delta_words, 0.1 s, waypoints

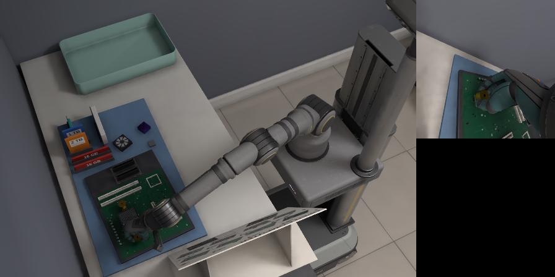R -237 1338 589, 0 100 0, -97 0 23, 15, tips 12 25 104, 22 52 105, 4 53 105. Base. Camera 1398, -2 81 58, 100 2 0

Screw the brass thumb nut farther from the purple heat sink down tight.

R right 1 away 1 cw 1 close 14t507524491i496487495m500486493 B500500500
